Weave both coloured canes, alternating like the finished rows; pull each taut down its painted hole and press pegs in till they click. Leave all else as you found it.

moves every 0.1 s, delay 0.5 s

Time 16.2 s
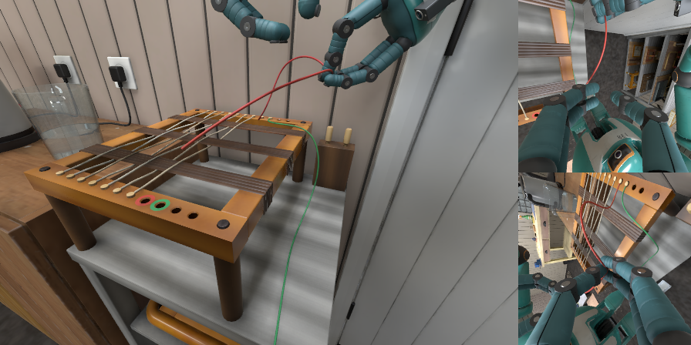C530 R527507335425566500565574518000t500497646i512502647m488502647e592496268 L506492309548585480578448465016t500517645i512484647m488484647e415478302 E512530

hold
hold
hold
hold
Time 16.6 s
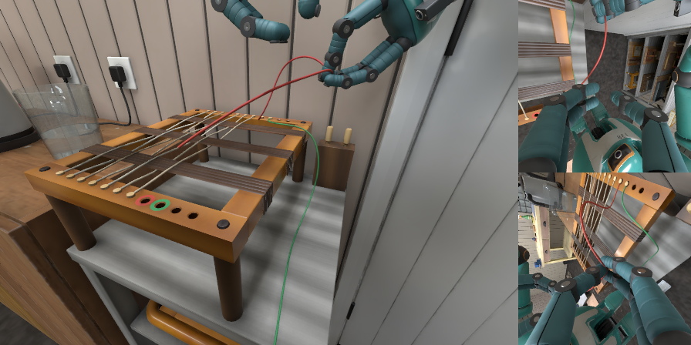C530 R527507335425566500565574518000t500497646i512502647m488502647e592496268 L506492309548585480578448465016t500517645i512484647m488484647e415478302 E512530

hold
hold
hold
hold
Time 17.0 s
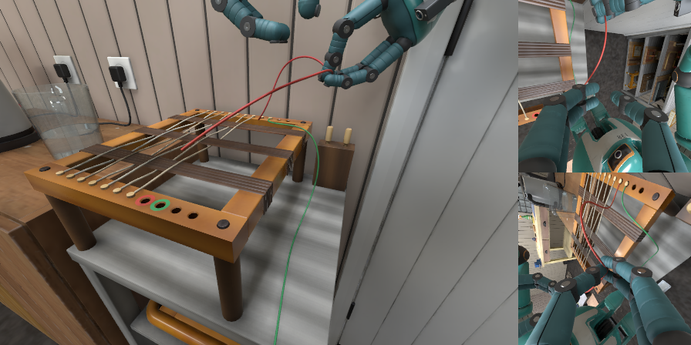C530 R527507335425566500565574518000t500497646i512502647m488502647e592496268 L506492309548585480578448465016t500517645i512484647m488484647e415478302 E512530

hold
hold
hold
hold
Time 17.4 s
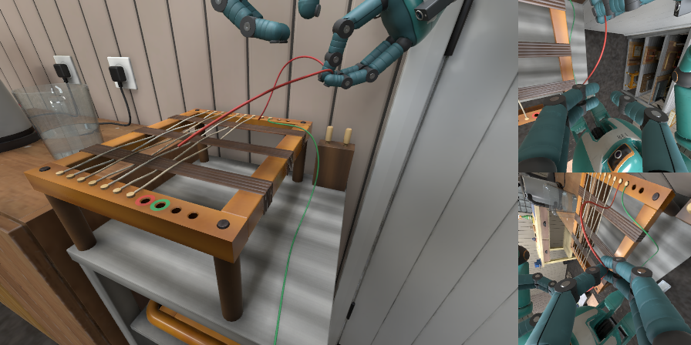C530 R527507335425566500565574518000t500497646i512502647m488502647e592496268 L506492309548585480578448465016t500517645i512484647m488484647e415478302 E512530

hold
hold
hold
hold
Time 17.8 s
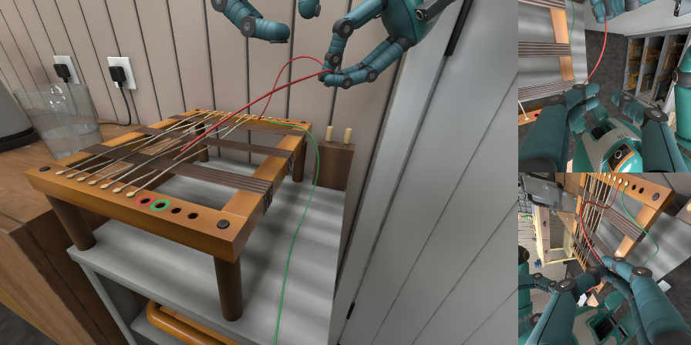C530 R527507335425566500565574518000t500497646i512502647m488502647e592496268 L506492309548585480578448465016t500517645i512484647m488484647e415478302 E512530

L500501501501502500500
L500503501502505500500
L500505502503509501500
L499507502504512502500
L499508503505514502500
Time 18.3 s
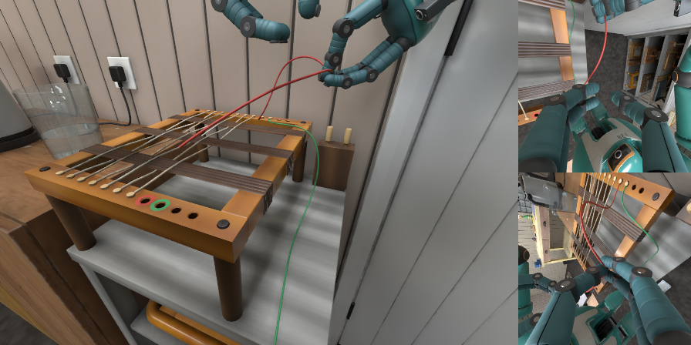C530 R527507335425566500565574518000t500497646i512502647m488502647e592496268 L506492309548585480578448465016t500517645i512484647m488484647e415478302 E512530

L499509503506515501500
L499509503506516501500
L499509503506516502500
L499509503507516502500
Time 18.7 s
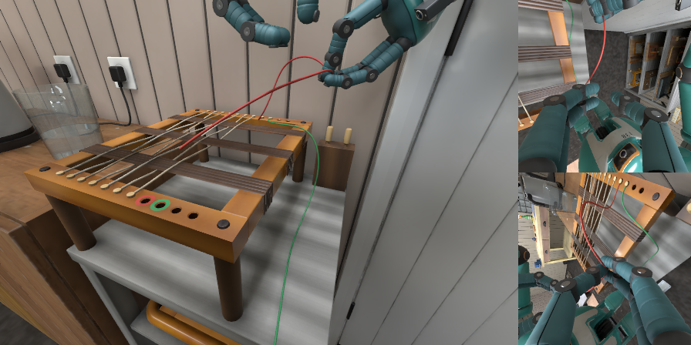C530 R527507335425566500565574518000t500497646i512502647m488502647e592496268 L506494310545586478574450456016t500517645i512484647m488484647e417478303 E512530

L499508502507515502500
L499509502505514502500
L500510501504512501500
L501511500503508500500
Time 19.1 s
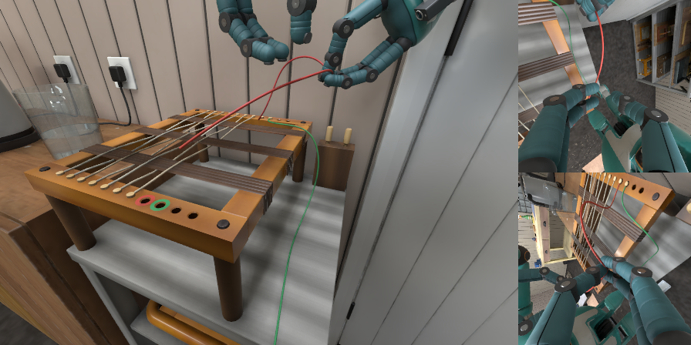C530 R526507335425566500565574518000t500497646i512502647m488502647e592496268 L505498311537590476562457434016t500517645i512484647m488484647e420478304 E512530

L502510498502504500500
L502508498
L502506499
hold
